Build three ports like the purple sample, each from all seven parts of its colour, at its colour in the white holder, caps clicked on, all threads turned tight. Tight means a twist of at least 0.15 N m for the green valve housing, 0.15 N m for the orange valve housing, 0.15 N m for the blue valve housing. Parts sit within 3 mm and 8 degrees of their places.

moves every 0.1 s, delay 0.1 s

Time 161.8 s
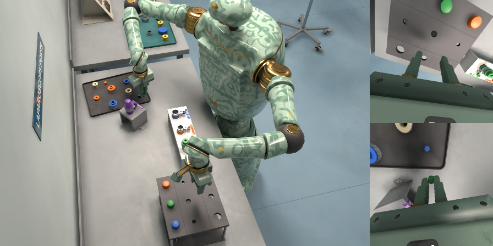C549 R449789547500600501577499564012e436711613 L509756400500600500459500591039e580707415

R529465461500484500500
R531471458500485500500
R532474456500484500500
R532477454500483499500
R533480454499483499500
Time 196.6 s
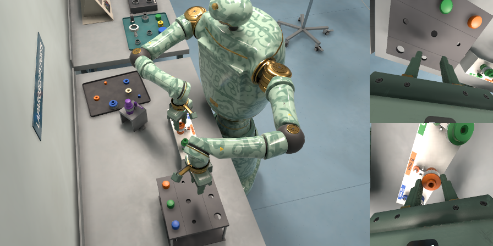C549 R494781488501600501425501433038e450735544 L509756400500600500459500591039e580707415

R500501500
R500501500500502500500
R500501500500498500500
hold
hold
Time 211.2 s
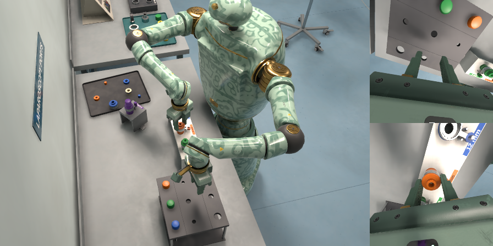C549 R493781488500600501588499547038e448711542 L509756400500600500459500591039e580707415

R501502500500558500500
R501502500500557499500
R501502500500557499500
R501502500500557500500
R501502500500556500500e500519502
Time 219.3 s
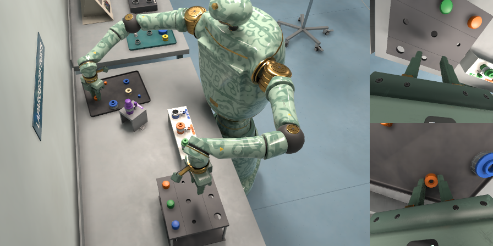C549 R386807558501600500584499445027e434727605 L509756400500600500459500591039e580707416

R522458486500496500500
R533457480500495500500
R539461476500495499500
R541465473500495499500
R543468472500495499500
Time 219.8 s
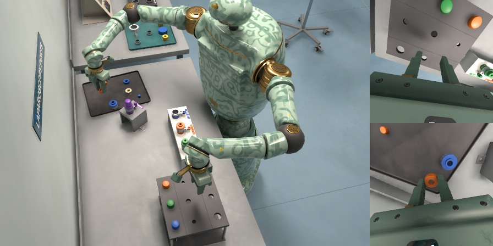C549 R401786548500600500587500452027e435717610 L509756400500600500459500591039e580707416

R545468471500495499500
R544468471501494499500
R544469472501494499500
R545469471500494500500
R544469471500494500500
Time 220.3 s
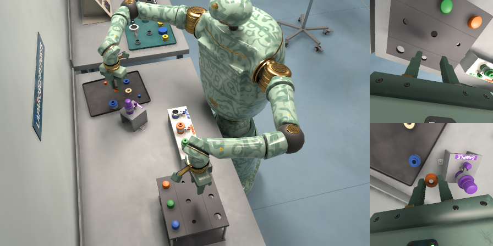C549 R427767531500600500593500462027e433709603 L509756400500600500459500591039e580707416

R544469471500494499500
R544469471500494499500
R544470471500494499500
R545472471500494500500
R546475471500494500500
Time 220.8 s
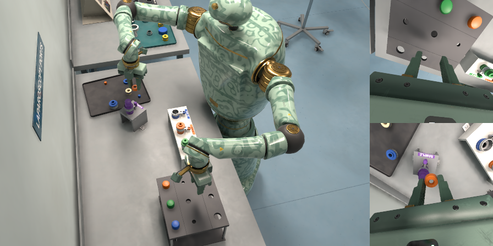C549 R449752516500600501596500472027e434700584 L509756400500600500459500591039e580707416

R547478470500494499500
R547482469500494499500
R548490468500495500500
R549499468499495500500
R545513470499495499500
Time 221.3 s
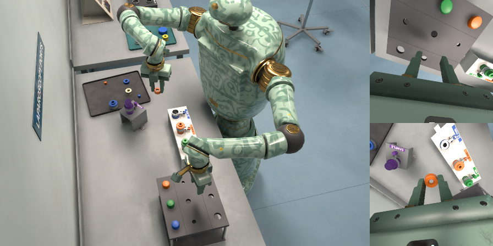C549 R478743497500600501599500484027e441695559 L509756400500600500459500591039e580707416

R538529474499495499500
R529543479499495500500
R519551486499495500500
R511551493499496500500
R504541497
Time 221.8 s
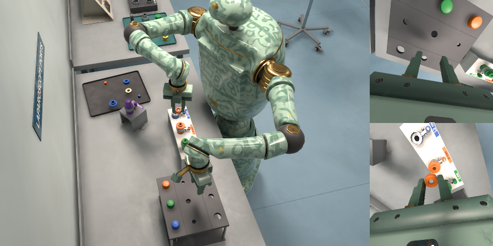C549 R493763488500600501600500492027e448708544 L509756400500600500459500591039e580707416

R501527500500499499500
R500511501
hold
hold
hold
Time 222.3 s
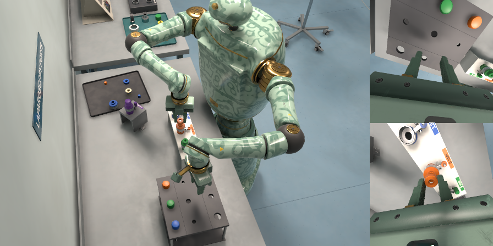C549 R493772488501600501600499493027e447712543 L509756400500600500459500591039e580707416

hold
hold
R500500501
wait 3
R500504500
R501509500
R501510500
R500509500
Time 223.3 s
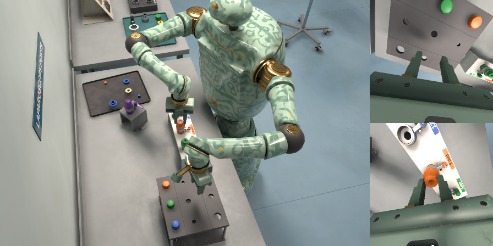C549 R493776488501600501600499493027e447714543 L509756400500600500459500591039e580707416

R500507501
R500505501
R500505500
R500507500
R500509500
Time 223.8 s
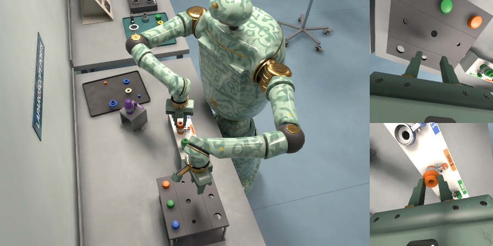C549 R493777488501600500600500493027e447715543 L509756401500600500459500591039e580707416

R500511501
hold
hold
R501505501
R501501501
hold
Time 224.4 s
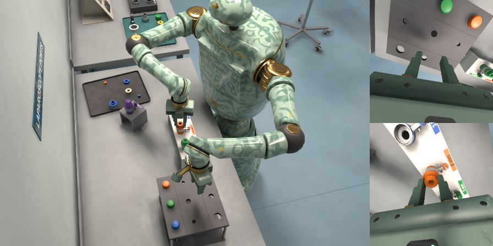C549 R493778488500600500600500493027e447716543 L509756400500600500459500591039e580707415

R501500501
hold
hold
R500500500500500500513
hold
hold
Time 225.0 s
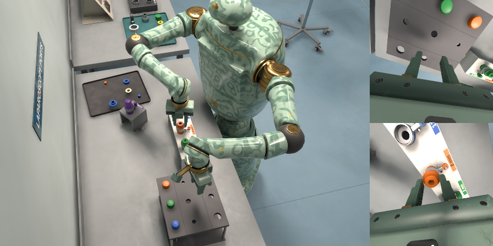C549 R493778488500600501600500493040e447716543 L509756400500600500459500591039e580707416

hold
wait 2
R500485502500499500500
R498470504500497500500
R488461513500495500500
R477460524500493500500
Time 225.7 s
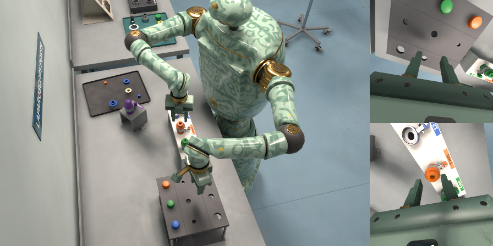C549 R490765491500600500600500499040e445708546 L509756400500600501459499591039e580707416

R467471535500491500500
R460485541500491500500
R457497544501491500500
R457504544501490500500
R458509543500490501500
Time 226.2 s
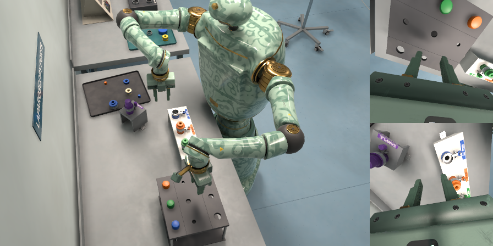C549 R469760511501600500599499515040e435702575 L509756400500600501459499591039e580707416

R458512543500489501500
R457515543501489500500
R458516543501489500500
R459518542500489501500
R459519542500490501500
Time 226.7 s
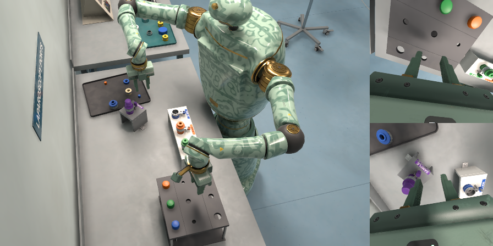C549 R443769536500600499593500537040e434706606 L509756400500600501459499591039e580707416

R458519543501490500500
R459519542501489500500
R459519541500489501500
R458519541500490501500
R458519542501490501500
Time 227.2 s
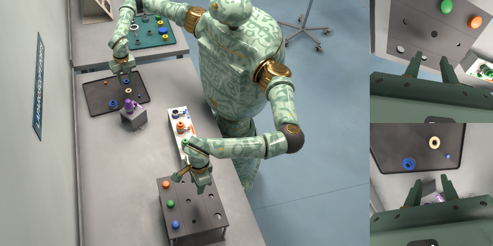C549 R422778557501600499584500553040e441711626 L509756400500600500459500591039e580707416

R459519541501490501500
R459520541500490501500
R459521541500491501500
R461526539500492501500
R464530536501492501500
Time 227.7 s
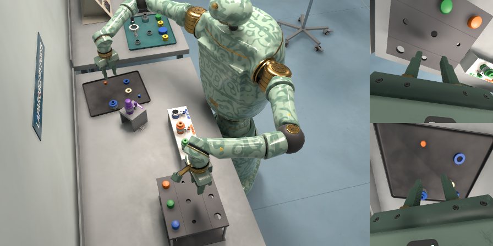C549 R400790579501600499573500568040e444715632 L509756400500600500459500591039e580707416

R474531525501494501500
R486527513500497501500
R495516505
R499505502
hold
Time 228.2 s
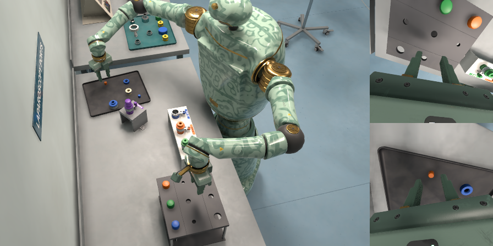C549 R392802586500600500569500572040e443719630 L509756400500600500459500591039e580707416

R500499500
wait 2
R500507500500499500488
R500515499
R501518499
R501516500e496503494
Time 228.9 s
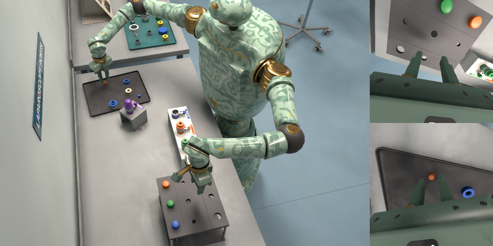C549 R392806586500600500569500573028e442721628 L509756400500600500459500591039e580707416

R500509501
hold
hold
hold
R501500500500500500472
hold
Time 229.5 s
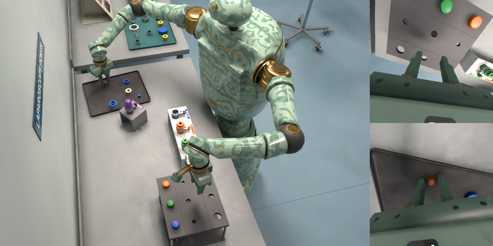C549 R392809586500600500569500573028e441721627 L509756400500600500459500591039e580707415

R500499500
R500499500
R501497500
R503485498500499500500
R508473493500497500500
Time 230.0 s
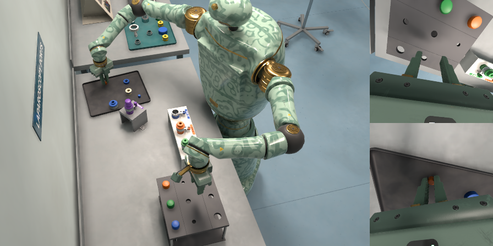C549 R392808586500600500568500573013e442720628 L509756400500600500459500591039e580707415

R522468482500494500500
R535469471500492500500
R541474465501491499500
R544480462501490499500
R545482461500490499500
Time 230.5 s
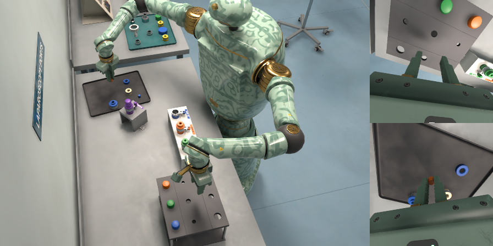C549 R408793572500600500558500581013e443715631 L509756400500600500459500591039e580707415

R545481460500489499500e491491484
R545481461500489499500e489489480
R546482461500489499500
R545483461500488499500
R545482460500488500500
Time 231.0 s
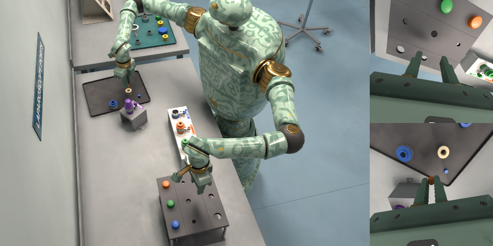C549 R433782550500600501540499592013e438710619 L509756400500600500459500591039e580707415

R545481461500488500500
R545481461500488499500
R545482460500488499500
R545482460500488499500
R546483460500489499500
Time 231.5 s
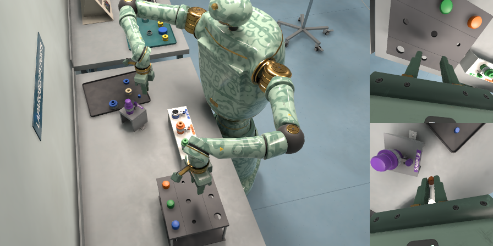C549 R457772529499600501518499598013e433704592 L509756400500600500459500591039e580707415

R546484460499489499500
R546486459499488499500
R547489459500489499500
R547494458500490500500
R546500458499490500500
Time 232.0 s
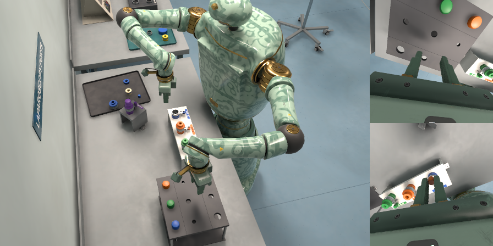C549 R483765507499600501497499600013e440699559 L509756400500600500459500591039e580707415

R544512461499490499500
R538523466499491499500
R525530478499494499500
R512529489499496499500
R505518496
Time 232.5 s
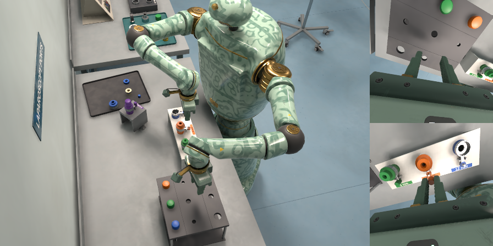C549 R502775490499600501481499598013e451707539 L509756400500600500459500591039e580707415

hold
hold
hold
R501506500
R502511500
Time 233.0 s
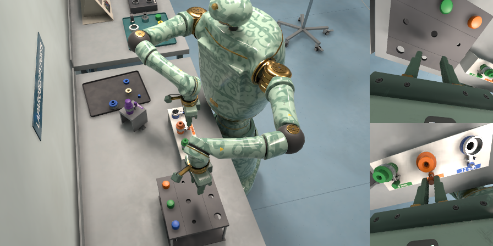C549 R503780490500600500480500598013e451708539 L509756400500600500459500591039e580707415

R502511500
R500508500
R500505501
R500503501
hold
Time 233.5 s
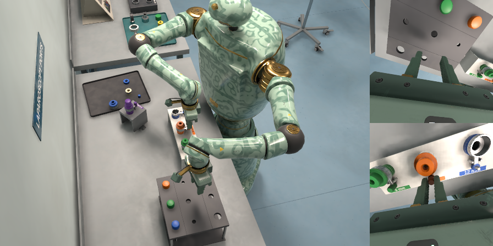C549 R503783490500600500480500598013e452711538 L509756400500600500459500591039e580707415

hold
hold
R500499501500500500510
R500499500500500500509
hold
hold
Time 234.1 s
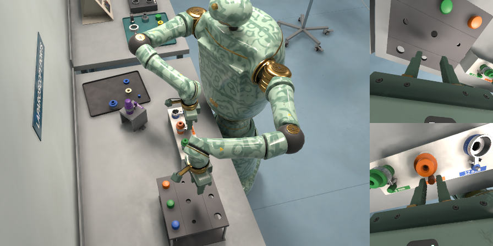C549 R503783490500600500480500598022e451711538 L509756400500600500459500591039e580707415

R501497501499500504500
R501493501498500510500
R501492501498500510500
R501496501499500505500
hold
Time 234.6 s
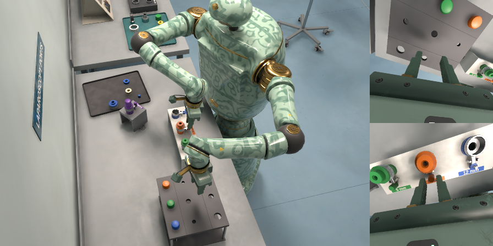C549 R503781490489599498480500598022e455706535 L509756400500600500459500591039e580707415

hold
R500499500
R500499500500500500478
hold
hold
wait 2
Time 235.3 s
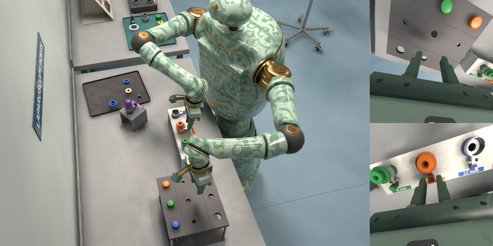C549 R503781490489599498480500598011e455706535 L509756400500600500459500591039e580707415

hold
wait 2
R500502500
R498505500
R496506500
R494507499
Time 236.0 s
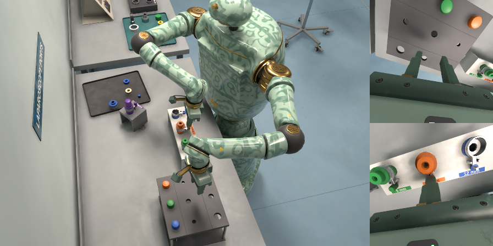C549 R503782490489599498480500598000e455707535 L509756400500600500459500591039e580707415

R491509498
R488512498
R486513498
hold
R489511498
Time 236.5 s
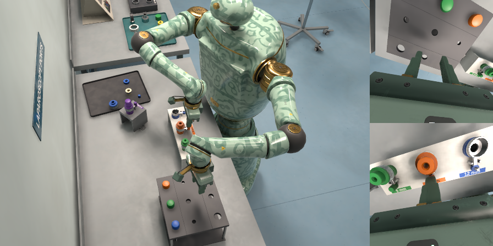C549 R502782490491600498479500598000e454707536 L510756401500600500459500591039e581707416

R493508499
R496505500
R499503501
R500500502
R501497502
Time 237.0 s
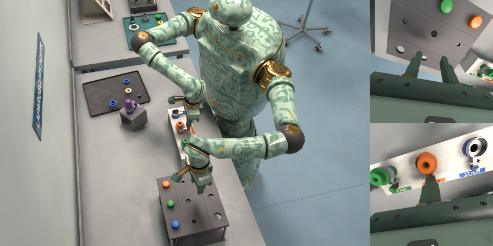C549 R502782490490599498480500598000e454707535 L509756400500600500459500591039e580707415

R502495501
hold
hold
hold
R500486501500500500540
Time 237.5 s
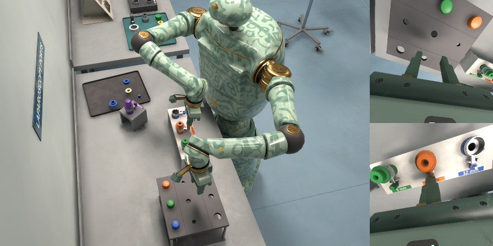C549 R503780490489599498480500598000e455706535 L509756400500600500459500591039e580707415

R500469502500500500540
R498455504500500499532
R495447507500501499500e495471516
R490444512e493470521
R486446516501501499500
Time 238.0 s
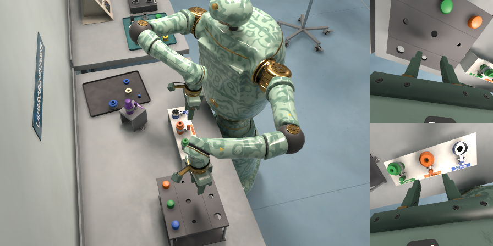C549 R501759492490599497481501598047e453691543 L509756400500600500459500591039e580707416

R479452523
R472460530501501499500
R465472537501501498500
R461482541
R459493543501501499500
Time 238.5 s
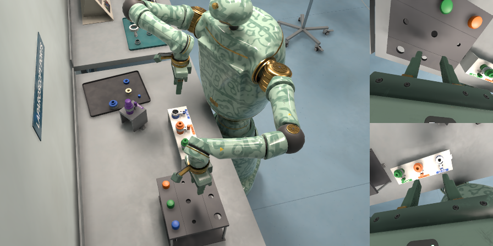C549 R486737507492600498482501598047e443681568 L509756400500600501459499591039e580707416

R459503543501502499500
R459510543501502499500
R460514542501501499500
R460518542501501499500
R461521541501501499500
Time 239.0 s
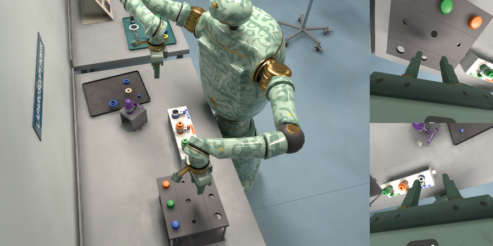C549 R463741530495600498484501599047e437689601 L509756400500600501459499591039e580707416

R462524540501501499500
R463527539501501499500
R464531538501501499500
R465534536
R467538533501501500500
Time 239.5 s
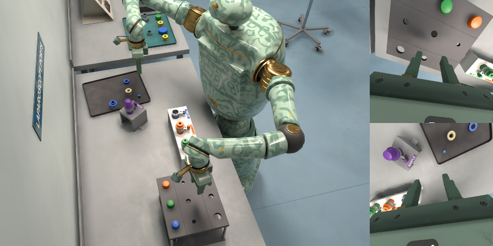C549 R442755551498600499486501599047e442702626 L509756400500600500459500591039e580707416

R470543531501502499500
R474548528
R478551524500501500500
R483554518500501499500
R488556513
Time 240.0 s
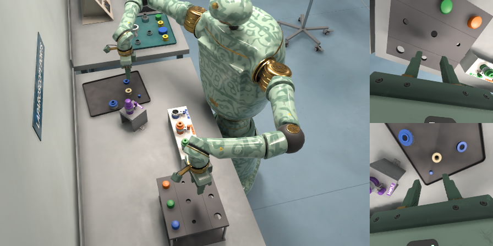C549 R427783566501600499488501599047e446713634 L509756400500600500459500591039e580707416

R493547508
R497535504500501500500
R500519502
R501506501
hold
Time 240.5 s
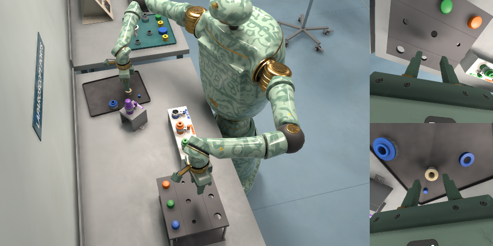C549 R425799568501600500489500599047e445717632 L509756400500600500459500591039e580707416

hold
R500508501
R500516501
R500518500
R501515500
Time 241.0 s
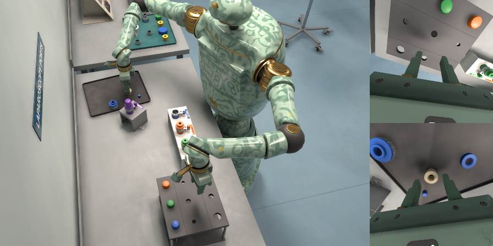C549 R425805568501600500489500599047e444718631 L509756400500600500459500591039e580707416

R501508500
R500502500
hold
hold
R500500501500500500482
hold
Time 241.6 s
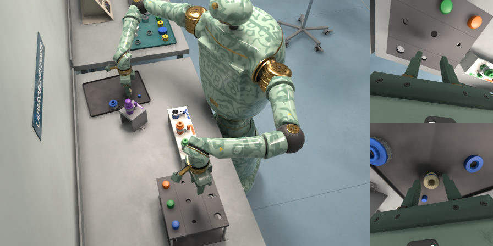C549 R425807568501600500489500599047e443719630 L509756400500600500459500591039e580707416

hold
R501499500
R502491499
R503477498
R511467490
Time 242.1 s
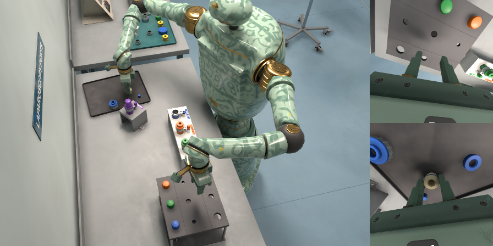C549 R425802568501600499489501599032e444718632 L509756400500600500459500591039e580707416

R524463478e495488492
R534465469501500500500e489486482
R540472464
R543478461
R544483459
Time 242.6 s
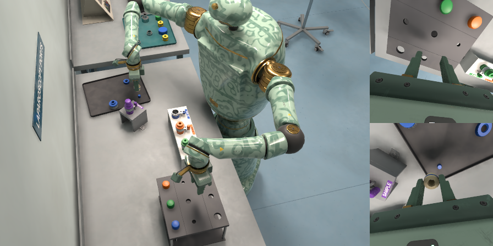C549 R444785551500600500489500599032e438712621 L509756400500600500459500591039e580707416

R544486458
R545487458
R546487458
R546487458500500499500
R545488458
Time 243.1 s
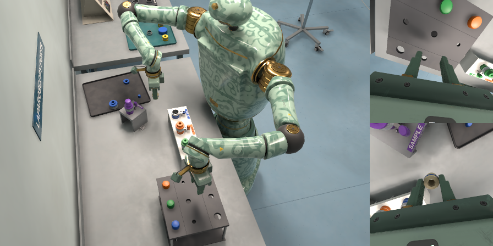C549 R468778528500600501489499599032e432709589 L509756400500600500459500591039e580707416

R545489458
R540493462
R531499471
R520503482
hold
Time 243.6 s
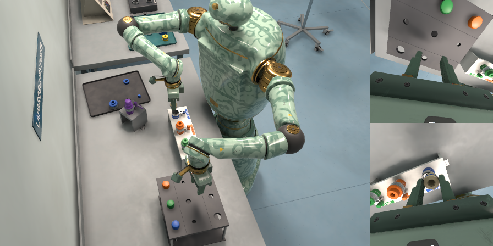C549 R487775511500600501489499599032e437709563 L509756400500600500459500591039e580707416

R502500498500500500500
hold
hold
R500505500
R500510500
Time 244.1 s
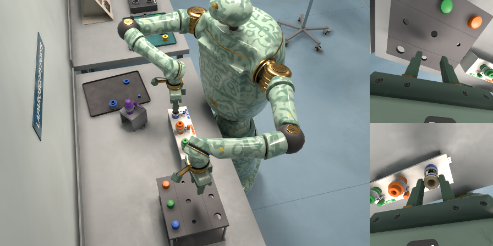C549 R487776511500600501489499599032e437710562 L509756400500600500459500591039e580707416

R500510500
R500508500
R500504500
hold
R500501500
hold
R500501500500500500510
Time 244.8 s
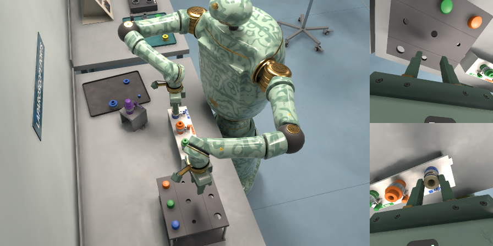C549 R487780510500600501489499599032e438712561 L509756400500600500459500591039e580707416

R500501500500500500509
hold
hold
R501498501
R501494501
R501489500
